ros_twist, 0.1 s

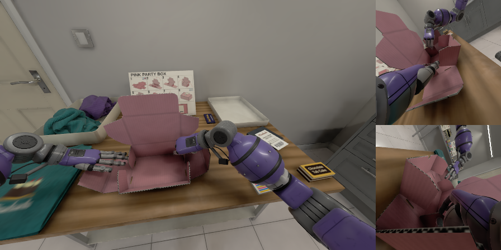R 558 -41 49, 51 8 -86, -2 100 8, 0, tips 16 38 105, 20 52 107, 7 45 63, -10 43 55. L 513 283 27, 4 -13 -99, -26 96 -14, 27, tips 56 -104 74, 26 -139 102, 3 -153 103, -18 -146 97. Base. Camera 191 -11 462, 80 -11 -59, -13 -99 0

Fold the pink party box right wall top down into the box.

right_twist: {linear: {x: 0.000, y: 0.000, z: 0.000}, angular: {x: 0.00, y: 0.00, z: 0.00}}
right_gripper: {position: 0.000}
right_thumb: {thumb_x: 0.000, thumb_y: 0.000, thumb_z: 0.000}
right_index: {index_x: 0.000, index_y: 0.000, index_z: 0.000}
right_middle: {middle_x: 0.000, middle_y: 0.000, middle_z: 0.000}
right_ring: {ring_x: 0.000, ring_y: 0.000, ring_z: 0.000}
left_twist: {linear: {x: -0.001, y: 0.000, z: 0.050}, angular: {x: -0.13, y: -0.04, z: 0.03}}
left_gripper: {position: 0.028}
left_thumb: {thumb_x: 0.000, thumb_y: 0.000, thumb_z: 0.000}
left_index: {index_x: 0.000, index_y: -0.017, index_z: -0.017}
left_middle: {middle_x: 0.000, middle_y: 0.000, middle_z: 0.000}
left_ring: {ring_x: 0.000, ring_y: 0.000, ring_z: 0.000}
cmd_vel: {linear: {x: 0.000, y: 0.000}, angular: {z: 0.00}}
